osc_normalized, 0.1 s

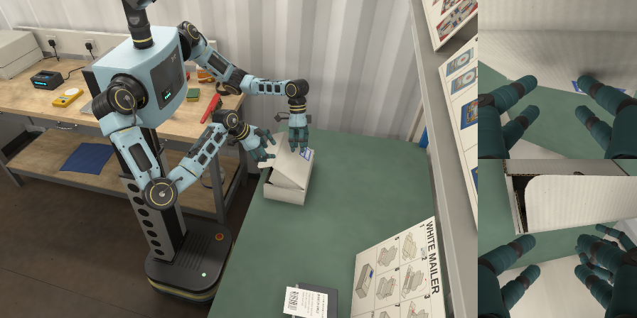R 457 -5 1078, 54 35 -77, -18 94 30, 41, tips 19 -29 130, 19 28 130, -19 27 130, -19 -27 130. L 550 113 1017, 16 -37 -91, 8 93 -36, 39, tips 19 28 131, 19 -28 131, -19 -28 131, -19 28 131. Base. Camera 660 -866 1846, -26 69 -67, 95 29 -6

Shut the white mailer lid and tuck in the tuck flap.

[-0.098, 0.069, -0.047, -0.060, 0.053, -0.026, 0.47, 0.000, 0.008, 0.000, 0.000, -0.016, 0.000, 0.000, -0.016, 0.000, 0.000, 0.018, 0.000, 0.000, 0.000, 0.000, 0.000, 0.000, 0.000, 0.24, 0.000, 0.000, 0.000, 0.000, 0.000, 0.000, 0.000, 0.000, 0.000, 0.000, 0.000, 0.000, 0.000, 0.000, 0.000]
